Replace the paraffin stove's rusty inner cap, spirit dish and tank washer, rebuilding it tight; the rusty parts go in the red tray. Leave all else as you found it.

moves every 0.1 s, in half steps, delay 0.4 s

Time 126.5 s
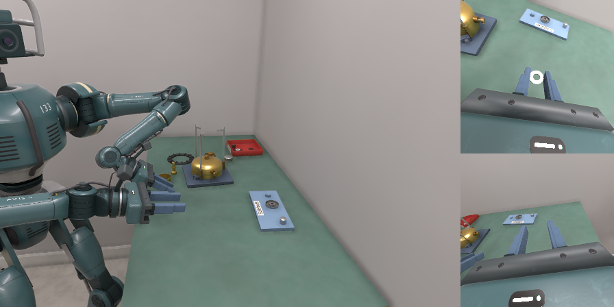C523 R471596407590519538539501408040e364570341 L455620460579557521526500403026e453557502

B475534499
B474537499
B473538499
B472538499
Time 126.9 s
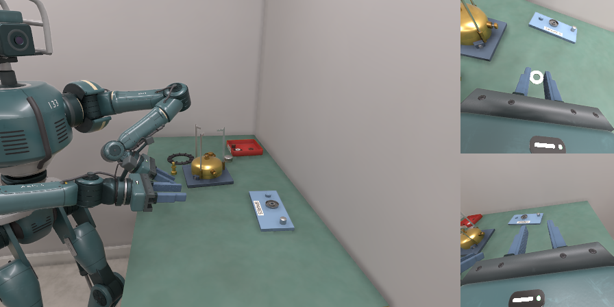C523 R470596420591519538538501408040e362570354 L455620472579557521526500403026e452557515

B472537499
B473536499
B475535500
B476533500
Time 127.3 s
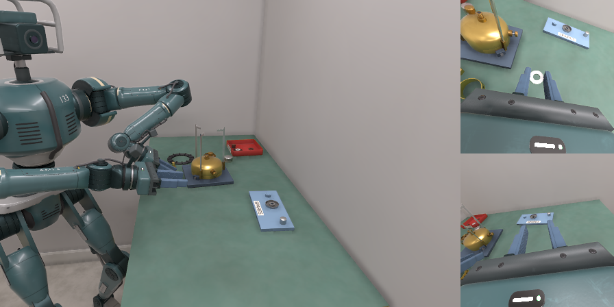C523 R468596439591519537538501408040e361570372 L453620491579557520525500403026e451557533

B478530499
B481527499
B484523499
B486519500
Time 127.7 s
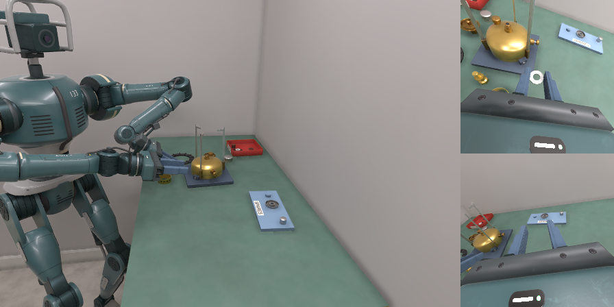C523 R467596458591519537538500407040e359570392 L451620510580557520525500403026e450557553

B490513500
B494508500
hold
hold
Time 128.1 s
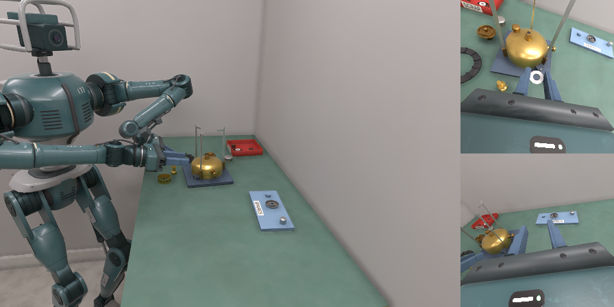C523 R466596472591519537538500407040e358570406 L450620524580557520525500403026e449557567

hold
hold
hold
L516494509
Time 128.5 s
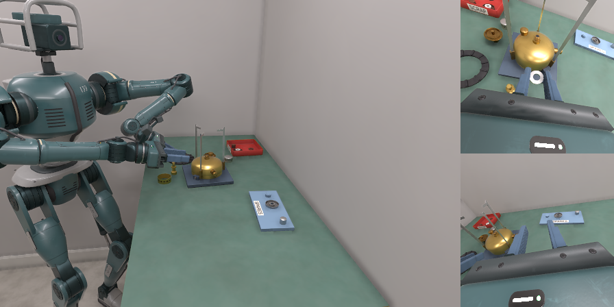C523 R465596477591519537538500407040e357570411 L450620529580557520525499403026e448557572

L536486518
L564484530
L585488536
L596500535
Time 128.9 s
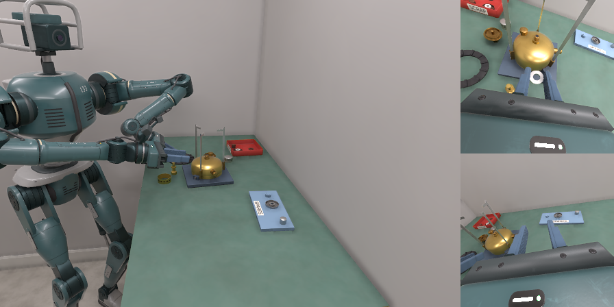C523 R465596477591519537538500407040e357570411 L450620529580557520525500403026e448557572

L591510532e484496558
L572512524
L550510514500500500500
L525508507
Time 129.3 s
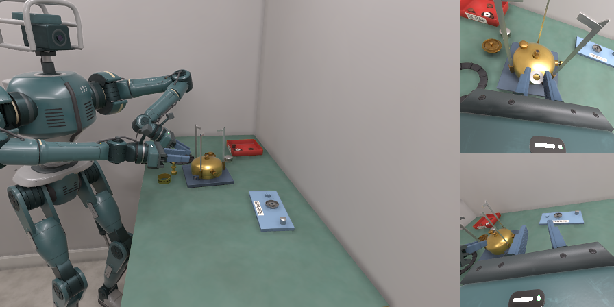C523 R465596477591519537538500407040e357570411 L462618535579557520525500403026e446554586

hold
hold
hold
hold
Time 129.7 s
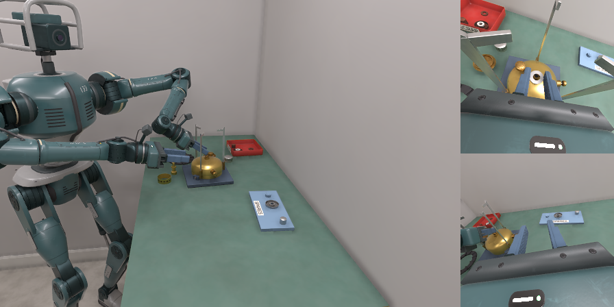C523 R465596477591519537538500407040e357570411 L478620540579557520525500403026e444554595

hold
L499500498
hold
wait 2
L500502500
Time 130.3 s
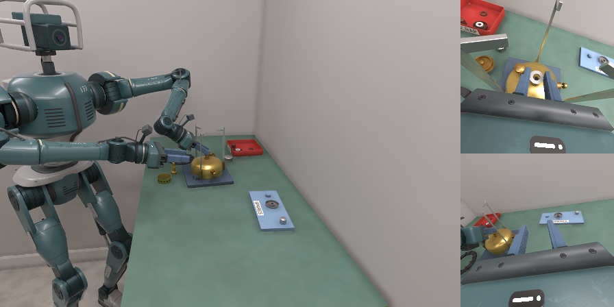C523 R465596477591519537538501407040e357570411 L479620540579557520525500403026e444554595

L501504498
L501506498
L500508500
L500512500
L500512500
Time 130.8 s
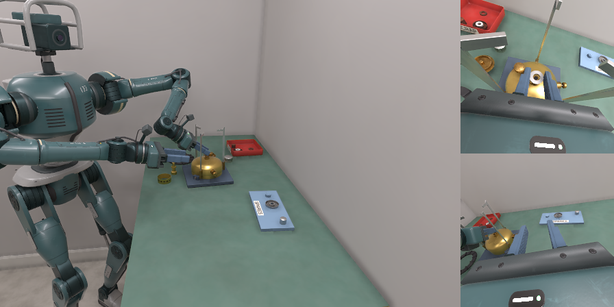C523 R465596477591519537538500407040e357570411 L479620540579557520525500403026e444554595

L500514500
L500512500
L500508500
hold
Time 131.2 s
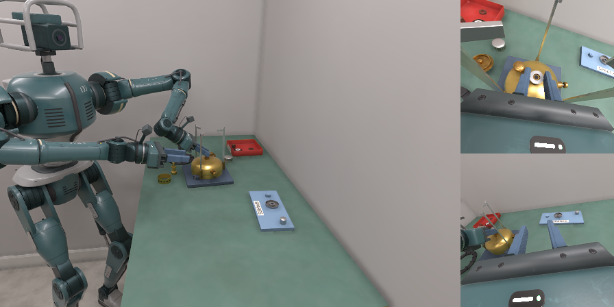C523 R465596477591519537538500407040e357570411 L479622540579557521525500403026e444555594

hold
L500500500500500500512
hold
hold
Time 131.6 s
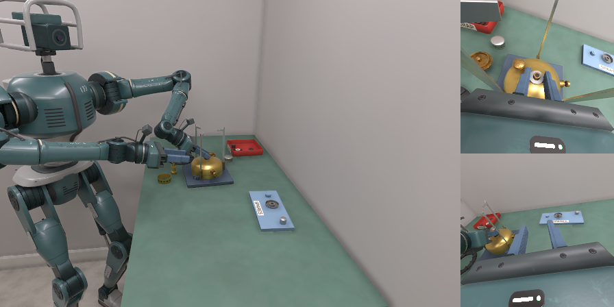C523 R465596477591519537538501407040e357570411 L479625540579557520525500403026e444556594

hold
hold
L490496497498498501500
L477490494495496505497
L460490489486492515500
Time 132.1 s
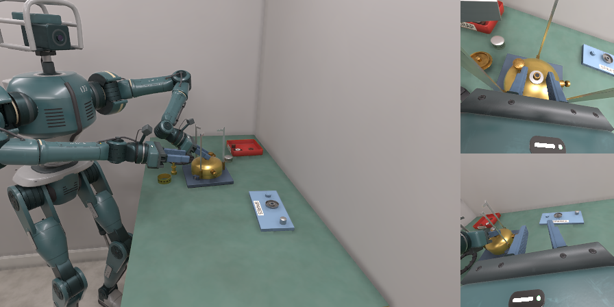C523 R465596477591519537538501407040e357570411 L479625540579557520525500403038e444556594

L446500487474482526494
L441506488465474536500e492498523
L442510492461470541495e487500532
L443508495463468544500
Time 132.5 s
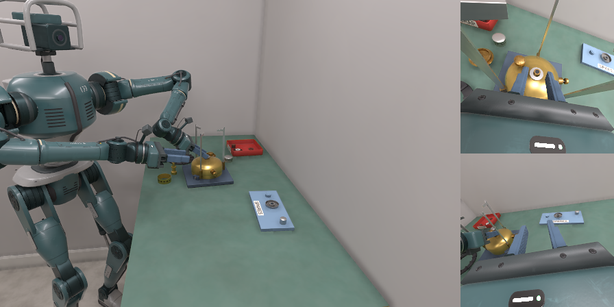C523 R465596477591519537538501407040e357570411 L476623539577560520527498404035e444556594

L444510499467466545495
L445510503471462546500
L443510509475460545500
L442510515477460545500
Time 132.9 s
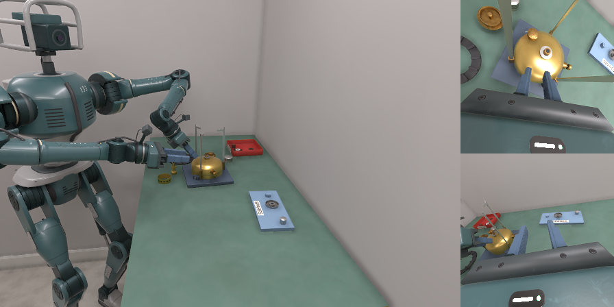C523 R465596477591519537538501407040e357570411 L464624537555582514547483413024e443556599

L440512521481462545500
L448516521488472536500
L462522516494484521500
L476518510497492510500
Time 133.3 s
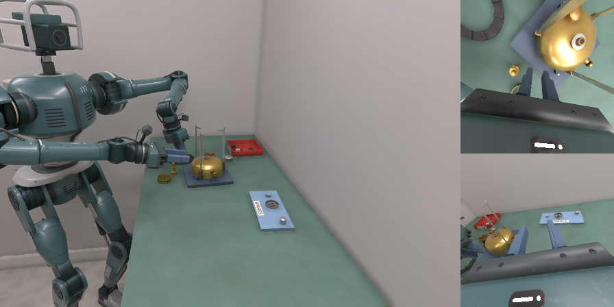C523 R465596477591519537538501407040e357570411 L452626538523597506574487434019e439559607

L490510506
hold
hold
hold
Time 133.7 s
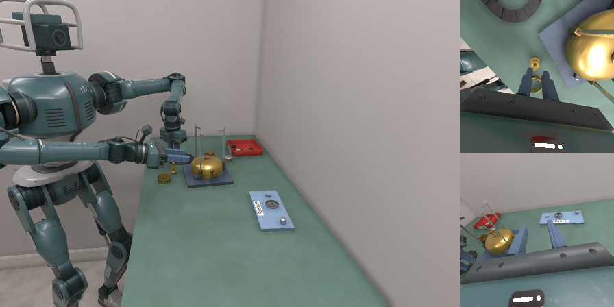C523 R465596477591519537538501407040e357570411 L442630541501600500586499449019e435562615

hold
L500514500
L500530500
L499534502e503500497
L499526502e503498497
L500512500
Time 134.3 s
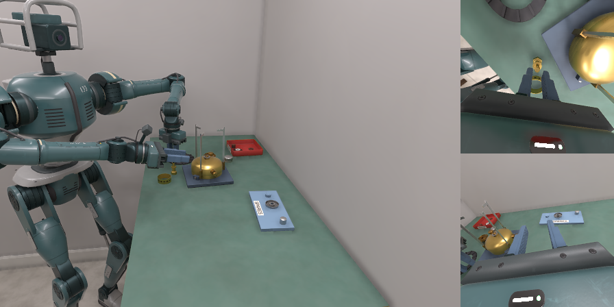C523 R465596477591519537538501407040e357570411 L441631542500600500586500450019e434563615

L500504500500500500481
hold
hold
hold
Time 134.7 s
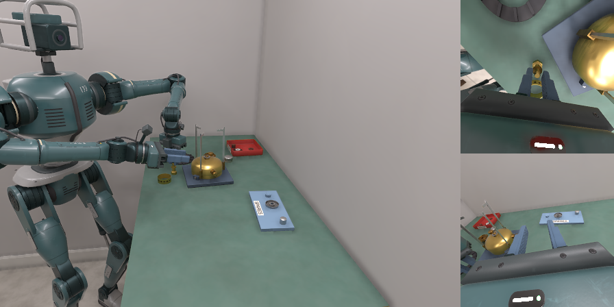C523 R465596477591519537538501407040e357570411 L441637542500600500586500449019e435563615

hold
hold
L504484499
L512466495500496500500
